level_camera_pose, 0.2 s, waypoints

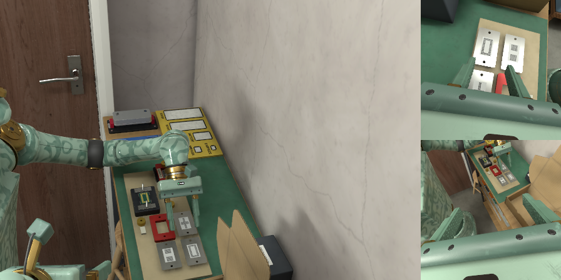R -190 628 512, 15 59 79, 98 -17 -6, 110. L -16 914 906, 17 73 -66, -97 -1 -26, 55. Base. Camera 970, 3 58 82, 100 -6 0
R452657378515559579598483494110 L496729476517573434403499474055 B500500500

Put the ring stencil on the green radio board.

L500731472518572433403500474055
